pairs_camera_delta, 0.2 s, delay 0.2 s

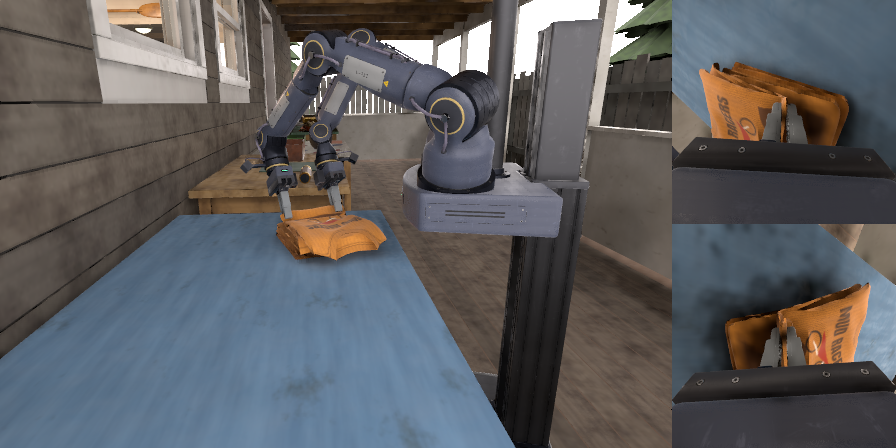R 3 -45 1178, 22 96 -17, 37 -24 -90, 7. L -132 -25 1117, 22 96 -17, -37 24 90, 6. Base. Camera 363, -2 -96 -28

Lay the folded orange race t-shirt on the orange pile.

R: position x=-5 y=-1 z=+8 rotation rx=-1.3 ry=+0.2 rz=-0.8 grip=-1 | L: position x=-5 y=-1 z=+9 rotation rx=-1.1 ry=+0.2 rz=-0.5 grip=-1 | base forward=+0 left=+0 turn_left=+0.0
